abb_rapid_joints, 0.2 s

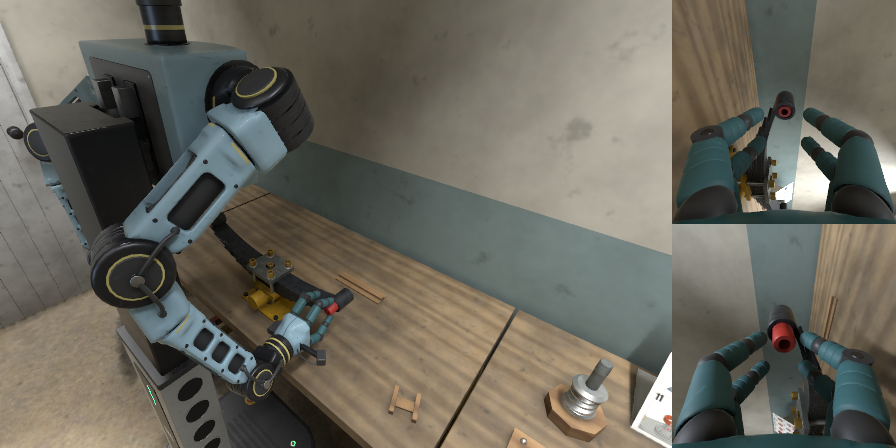R joints -60 -9 15 87 -25 67 -161, 164 -237 168, 99 14 -4, -4 -1 -100, 33, tips 19 -25 131, 19 25 131, -19 24 131, -19 -24 131. L joints -50 43 -44 78 -132 -87 -21, 115 289 169, 99 -14 -1, 1 0 100, 40, tips 19 28 131, 19 -28 131, -19 -28 131, -19 28 131. Torso joints 930. Base. Camera -245 -627 740, 64 56 -52, 66 -75 2
T_ROB_R: MoveAbsJ [-59.6,-9.1,14.7,86.5,-25.4,66.5,-161.4], vmax, fine, tool0;
T_ROB_R: g_MoveTo 33.1;
T_ROB_R: Set_thumb [18.8,-24.8,131.0];
T_ROB_R: Set_index [18.6,24.5,130.8];
T_ROB_R: Set_middle [-18.6,24.3,131.5];
T_ROB_R: Set_ring [-18.6,-24.5,131.3];
T_ROB_L: MoveAbsJ [-50.0,42.5,-43.7,78.1,-132.3,-87.0,-20.9], vmax, fine, tool0;
T_ROB_L: g_MoveTo 39.9;
T_ROB_L: Set_thumb [18.6,27.6,131.3];
T_ROB_L: Set_index [18.6,-28.5,131.0];
T_ROB_L: Set_middle [-18.6,-28.1,131.3];
T_ROB_L: Set_ring [-18.6,27.9,131.4];
Set_torso [929.8];
Set_base [0.0,0.0,0.0];

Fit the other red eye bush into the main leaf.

T_ROB_R: MoveAbsJ [-60.7,-9.2,15.1,85.6,-25.1,68.5,-161.8], vmax, fine, tool0;
T_ROB_R: g_MoveTo 32.7;
T_ROB_R: Set_thumb [18.8,-25.1,131.0];
T_ROB_R: Set_index [18.6,25.0,130.7];
T_ROB_R: Set_middle [-18.6,24.5,131.5];
T_ROB_R: Set_ring [-18.6,-24.2,131.3];
T_ROB_L: MoveAbsJ [-50.1,42.5,-43.7,78.0,-132.3,-87.1,-20.9], vmax, fine, tool0;
T_ROB_L: g_MoveTo 40.4;
T_ROB_L: Set_thumb [18.6,27.6,131.4];
T_ROB_L: Set_index [18.6,-29.1,130.9];
T_ROB_L: Set_middle [-18.6,-27.6,131.3];
T_ROB_L: Set_ring [-18.6,28.4,131.1];
Set_base [0.1,0.1,0.0];
